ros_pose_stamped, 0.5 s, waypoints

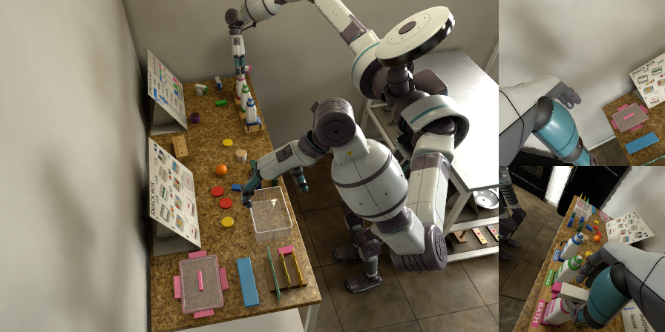R 534 -745 218, 0 0 -100, 24 97 0, 44, tips 20 25 153, 34 88 154, 9 90 154. L 664 447 633, 0 0 -100, -100 0 0, 119, tips 21 14 152, 30 -130 154, 6 -130 154. Base. Camera 839 1047 1398, -12 -67 -73, -98 21 -3
right_pose: {position: {x: 0.5337, y: -0.7447, z: 0.2180}, orientation: {x: -0.122, y: -0.993, z: 0.000, w: 0.002}}
right_gripper: {position: 0.0435}
right_thumb: {thumb_x: 0.0205, thumb_y: 0.0253, thumb_z: 0.1528}
right_index: {index_x: 0.0339, index_y: 0.0880, index_z: 0.1541}
right_middle: {middle_x: 0.0092, middle_y: 0.0904, middle_z: 0.1543}
left_pose: {position: {x: 0.6638, y: 0.4468, z: 0.6334}, orientation: {x: 0.707, y: -0.707, z: -0.001, w: 0.000}}
left_gripper: {position: 0.1190}
left_thumb: {thumb_x: 0.0214, thumb_y: 0.0135, thumb_z: 0.1519}
left_index: {index_x: 0.0299, index_y: -0.1296, index_z: 0.1536}
left_middle: {middle_x: 0.0058, middle_y: -0.1301, middle_z: 0.1545}
base: {forward: 0.0000, left: 0.0000, turn_left: 0.000}

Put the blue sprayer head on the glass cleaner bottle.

right_pose: {position: {x: 0.5439, y: -0.7572, z: 0.2567}, orientation: {x: -0.181, y: -0.983, z: 0.000, w: 0.003}}
right_gripper: {position: 0.0442}
right_thumb: {thumb_x: 0.0208, thumb_y: 0.0256, thumb_z: 0.1529}
right_index: {index_x: 0.0338, index_y: 0.0896, index_z: 0.1540}
right_middle: {middle_x: 0.0091, middle_y: 0.0912, middle_z: 0.1542}
base: {forward: 0.0001, left: 0.0000, turn_left: 0.000}
